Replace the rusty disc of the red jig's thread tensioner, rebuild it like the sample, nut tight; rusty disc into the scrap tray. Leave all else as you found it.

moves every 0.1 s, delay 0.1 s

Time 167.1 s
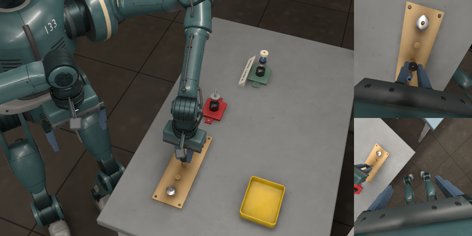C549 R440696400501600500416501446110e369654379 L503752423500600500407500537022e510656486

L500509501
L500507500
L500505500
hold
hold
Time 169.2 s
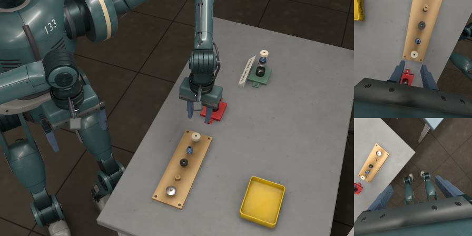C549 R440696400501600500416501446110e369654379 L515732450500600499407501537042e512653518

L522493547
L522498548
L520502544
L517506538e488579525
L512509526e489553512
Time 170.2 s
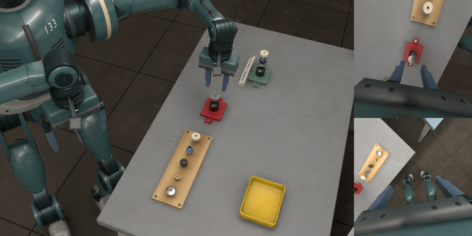C549 R440696400501600500416501446110e369654379 L529734481500600500407500537042e505697550

hold
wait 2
L501507500
L501514500
L500518500
L499520500
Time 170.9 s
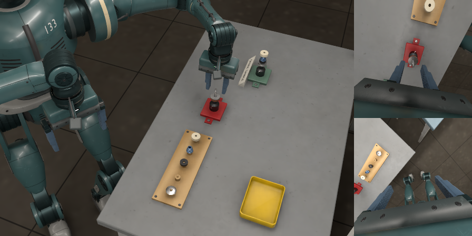C549 R440696400501600500416501446110e369654379 L529738481500600500407500537042e504698550

L500517500
L500513500
L500507500
L500503500
hold
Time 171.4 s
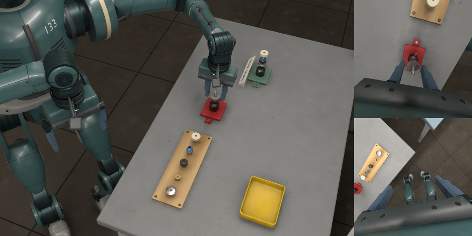C549 R440696400501600500416501446110e369654379 L529745481500600500407500537042e503700551

hold
L500500500500500500460
L500500500500500500460
L500500500500500500464
hold
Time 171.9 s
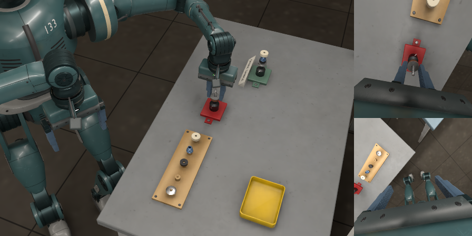C549 R440696400501600500416501446110e369654379 L529745481500600500407500537029e503700551

hold
hold
L500490500
L500480500
L500473499
L499470496
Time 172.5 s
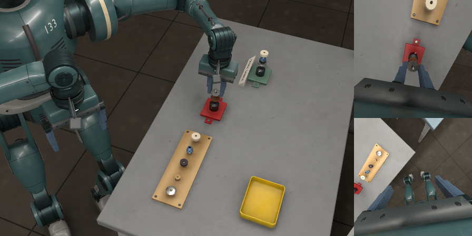C549 R440696400501600500416501446110e369654379 L529740481500600500407500537029e504699551

L495475486
L490484475
L486494468e511422479
L483501463e508426465
L481507457e507445454
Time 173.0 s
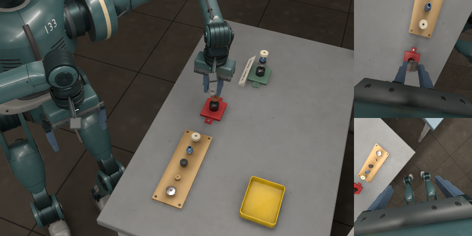C549 R440696400501600500416501446110e369654379 L524730469501600501407500537029e509673544

L480509454499500501500
L479510452
L479509452
L479509452
L480510452
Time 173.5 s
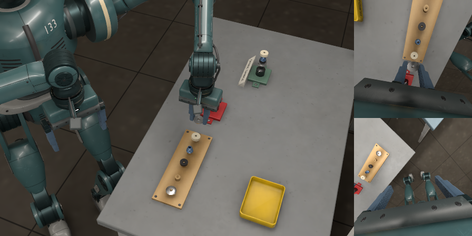C549 R440696400501600500416501446110e369654379 L513735443500600501407500537029e511651515

L479510452e497502449
L479510452e495506452
L481511455
L483511460
L487512471e495514472
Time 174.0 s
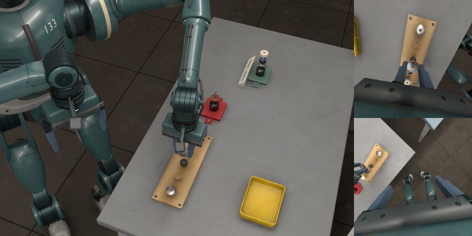C549 R440696400501600500416501446110e369654379 L502740418500600501407500537029e508651487

L492513483e500517485
L498510494e502512494
L500504498e502505499
L500501500
hold
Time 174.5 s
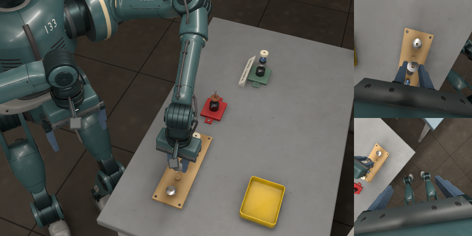C549 R440696400501600500416501446110e369653379 L499745411500600500407500537029e507657478

hold
L500500500
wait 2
L500507500
L500512501
L500509501
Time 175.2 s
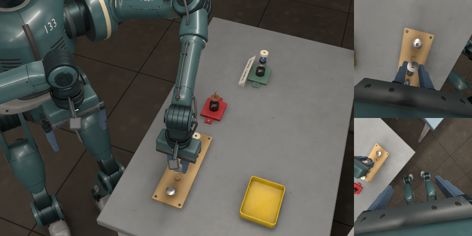C549 R440696400501600500416501446110e369654379 L499747411500600500407500537029e507658478

hold
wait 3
L499499500
R500502500
R500505500e500505500 L500499500e500503503
R500507500e500508500 Le500505504
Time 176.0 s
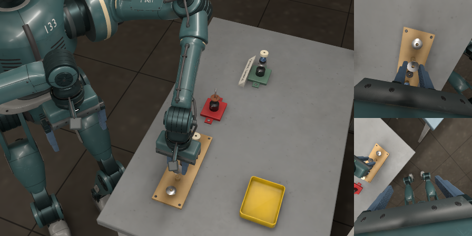C549 R440696400501600500416501446110e369654379 L498748412500600500407500537029e508659478

R500508500e500510500 Le500505504
R500510500e500511500 Le499505503
R500513500e500513500 Le499507504
R500514500e500514500 Le499508505
R500516500e500516500 Le499509505
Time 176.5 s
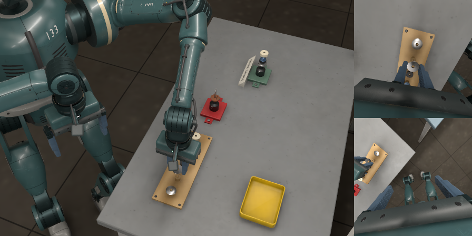C549 R440702400501600500416501446110e369660379 L498748412500600500407500537029e507662479

R500518500e500517500 Le499510505
R500519500e500519500 Le499511505
R500519500e500520500 Le498511505
R500520500e500521500 L500499499e498512505
R500521500e500521500 Le498512504
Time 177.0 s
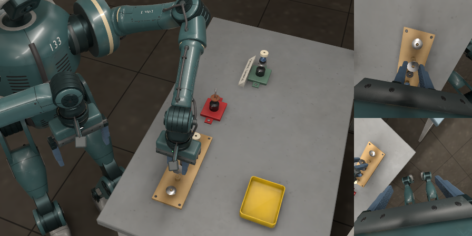C549 R440712400501600500416501446110e369670379 L498748412500600500407500537029e507668482

R500521500e500520500 Le498512504
R500522500e500521500 L501500500e498512504
R500522500e500521500 Le497512504
R500521500e500521500 L500500499e497513503
R500520500e500520500 Le497514503
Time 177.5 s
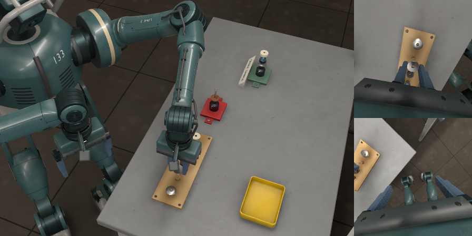C549 R440724400501600500416501446110e369681379 L499748412500600500407500537029e505675484

R500519500e500520500 Le497513503
R500518500e500519500 Le497513503
R500517500e500518500 L500500500e497513503
R500516500e500517501 Le497512502
R500514500e500515500 Le497511502
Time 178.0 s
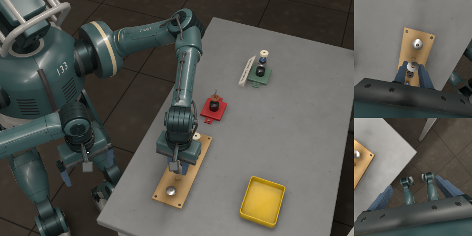C549 R440735400501600500416501446110e369692379 L498748412500600500407500537029e504682486

R500512500e500512500 L500501500e498509501
R500510500e500510500 Le499507501
R500508500e500508500 Le499505501
R500507500e500506500
Re500504500
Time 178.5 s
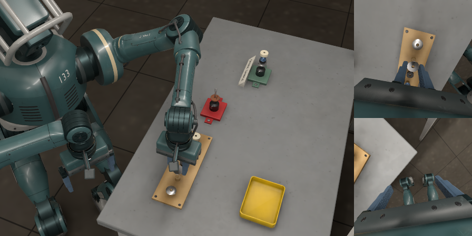C549 R440741400501600500416501446110e369699379 L498748412500600500407500537029e503687486

hold
hold
R500501500
L501501501 B499500499
L503501503500499499500 B499500496
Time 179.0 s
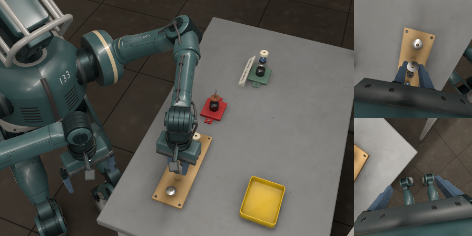C549 R440742400501600500416501446110e369700379 L498748412500600500407500537029e503688486

L505500507500498499500 B500500493
L506500509500497500500 B501500489
L507500512500497500500 B500500485
L509500514500497500500 B500500483
L510500515500496500500 B500500481
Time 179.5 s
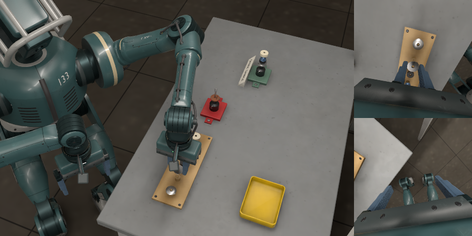C549 R436742398501600500414501449110e365700380 L499748412500600500407501537029e504688487

L511501516500496500500 B500500480
L511500517500496500500 B500500479
L511500518500496500500 B500500479
L510500516501496500500 B500500480
L509500515501496500500 B500500481
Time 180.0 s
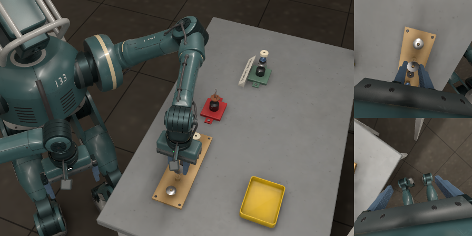C549 R429742394501600500410501456110e357700382 L499748412500600499407500537029e507689487

L508500513500496500500 B500500483
L507500511500497500500 B500500486
L506500508500498500500 B500500490
L504500505 B500500493
L502500503
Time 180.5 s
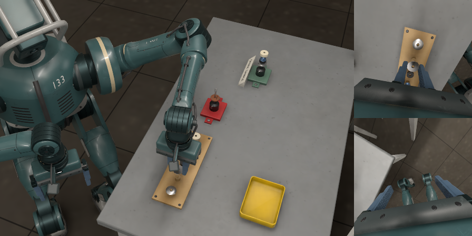C549 R424742392501600500408501461110e351700384 L499748412500600500407500537029e509690486

hold
hold
hold
L499507500
L498515500
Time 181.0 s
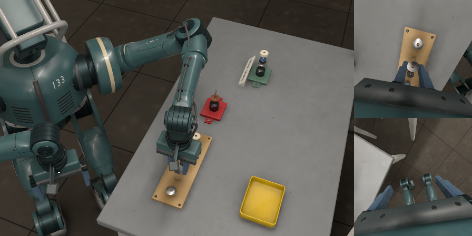C549 R424742392501600500408501461110e350700384 L499748412500600500407500537029e509690486

L499516500
L499512500
L500510500
L500509501
L500506501
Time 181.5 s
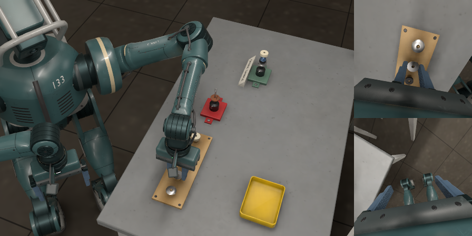C549 R424742392501600500408501461110e350700384 L498756412500600500407500537029e510692486

hold
hold
L500502500501500500513
hold
L500501500500500500500
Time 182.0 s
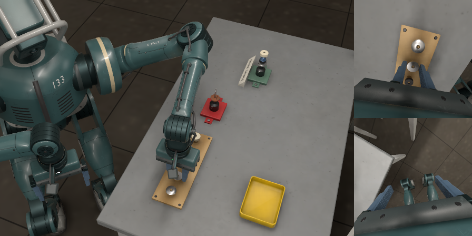C549 R424742392501600500408501461110e350700384 L498757412500600500407500537037e510692485

L500499500
hold
hold
hold
L501491502
L502481505
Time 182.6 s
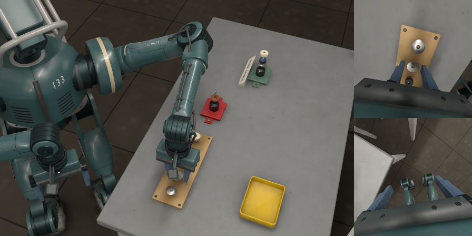C549 R424742392501600500408501461110e350700384 L498756412500600500407500537042e511692485

L507473515
L512470526
L516471536
L518474541
L519477543
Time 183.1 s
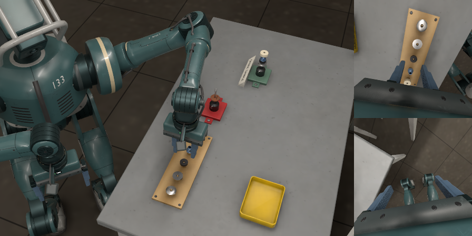C549 R424742392501600500408501461110e350700384 L504741426500600500407500537042e512692498

L519478544
L519480544
L520484544
L517491537e501521524
L512496528e499514518
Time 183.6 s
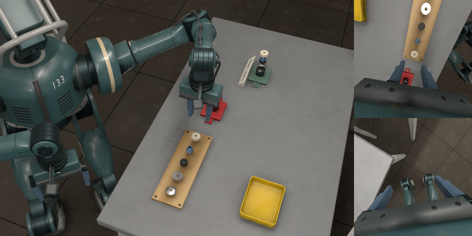C549 R424742392501600500408501461110e350700384 L515731450500600499407500537042e514704518

L510497524e497508516
L511498523e495504517
L511499524e492500520
L511500524e490498522
L511499525e489497522
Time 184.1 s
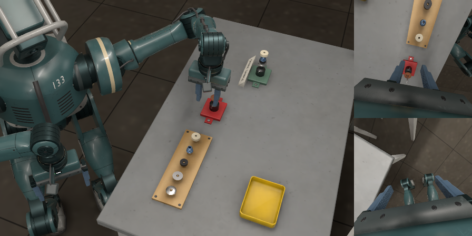C549 R424742392501600500408501461110e350700384 L521730463500600500407500537042e512709528

L511500527e486494524
L513502532e477484530
L515505534e471476530
L511508526e475479522
L506509514e483484512
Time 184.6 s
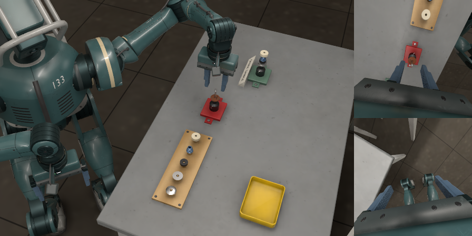C549 R424742392501600500408501461110e350700384 L528731479500600500407500537042e502703543

L502506505e490489505
L500503501e494491500
L500501500e496492499
Le496492499
Le496491499
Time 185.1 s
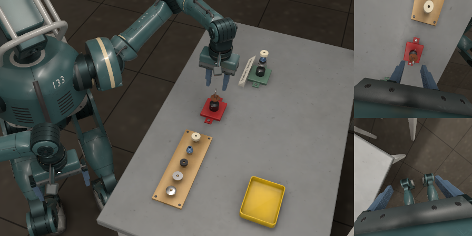C549 R424742392501600500408501461110e350700384 L529734482500600500407500537042e496697546

hold
Le498496499
hold
L500500500
hold
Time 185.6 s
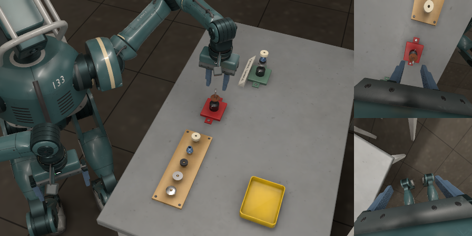C549 R424742392501600500408501461110e350700384 L529734482501600500407500537042e494694546

L500502500
L499508499
L499516498500501501500
L500521499
L500523500500500500500
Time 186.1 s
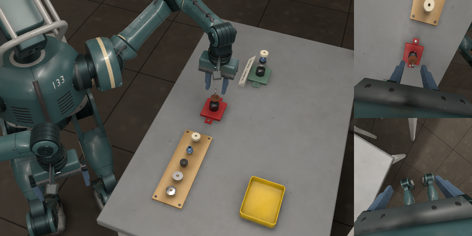C549 R424742392501600500408501461110e350700384 L529739481500600500407500537042e495695547

L499520500
L500514500
L500508500
hold
hold
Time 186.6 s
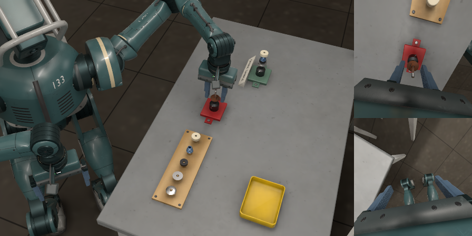C549 R424742392501600500408501461110e350700384 L529747481500600500407500537042e495697548

L500500500500500500460
L500500500500500500460
L500500500500500500460
hold
hold
hold
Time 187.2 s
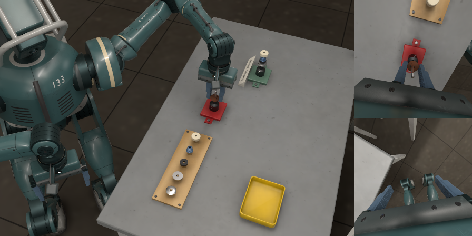C549 R424742392501600500408501461110e350700384 L529747481500600500407500537029e495697548

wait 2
L500490500
L500479500
L500471499
L502467497500499500500e500490493
L505473487499493500500
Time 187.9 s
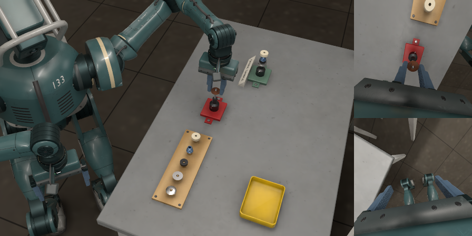C549 R424742392501600500408501461110e350700384 L529737481500600500407500537029e495696547

L508483474498487499500
L512494461497484499500e516491471
L515501453496482499500e516489464
L516506450496481499500e514487461
L516508448496480499500e510485458
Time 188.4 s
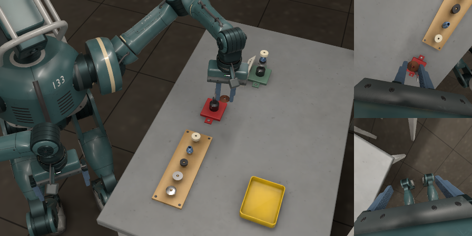C549 R424742392501600500408501461110e350700384 L534731462501600496401502510029e501690533

L517508448495479498500e507485456
L517508449495479498500e504487455
L517507449495479498500e502488452
L517507449496479498500
L518507448496479498500
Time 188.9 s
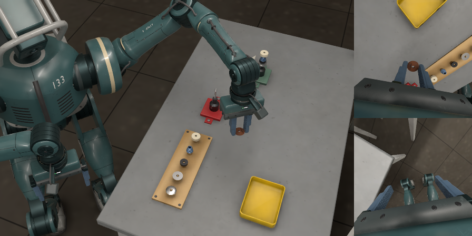C549 R424742392501600500408501461110e350700384 L543735433506599490404503471029e505682508

L518507448495479498500e503508450
L518507449495480497500e505517452
L517507450496481498500e503523450
L515508455497483498500e498522451
L513510463497485498500
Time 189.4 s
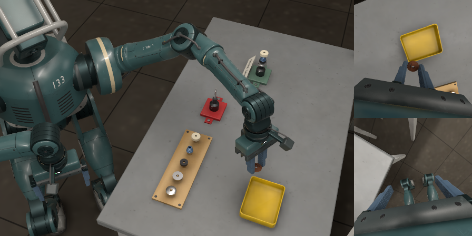C549 R424742392501600500408501461110e350700384 L552739405512598487422501437029e506688479

L509510475497489498500
L505510487498493499500e500511488
L502506495e502507497
L501503499
hold
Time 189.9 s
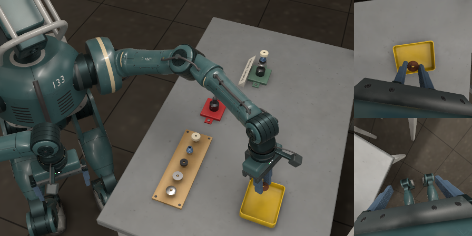C549 R424742392501600500408501461110e350700384 L556744396515598486432499426029e505696465

hold
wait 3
L498509498500500499500
L497520496499501499500
L498526497
L499527499
